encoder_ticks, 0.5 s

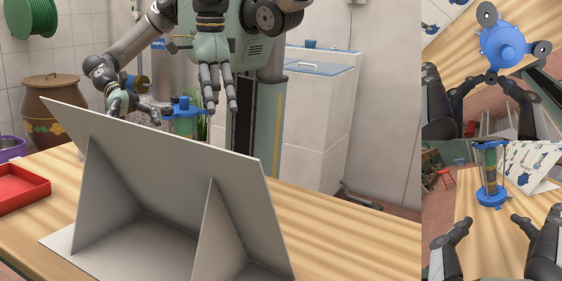R joints 35 38 -53 117 -43 -1 140, 433 93 95, 6 94 -35, 100 -6 0, 70, tips 0 -45 145, 23 101 130, 0 43 147, -23 102 129. L joints -14 136 18 128 -59 32 -145, 408 339 212, -1 0 -100, -43 -90 0, 21, tips 0 19 144, 23 -98 133, 0 -19 146, -23 -97 134. Torso joints 646. Camera 969 977 438, -62 -70 -35, -75 66 2
2449,2476,1440,3375,1562,2039,3640,70,0,-45,145,23,101,130,0,43,147,-23,102,129,1885,3590,2250,3503,1381,2413,397,21,0,19,144,23,-98,133,0,-19,146,-23,-97,134,646

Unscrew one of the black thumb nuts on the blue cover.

2448,2477,1440,3376,1563,2039,3640,70,0,-45,145,23,103,129,0,43,147,-23,103,130,1874,3553,2285,3504,1336,2401,1076,5,0,0,136,23,-89,139,0,11,131,-23,-90,140,647
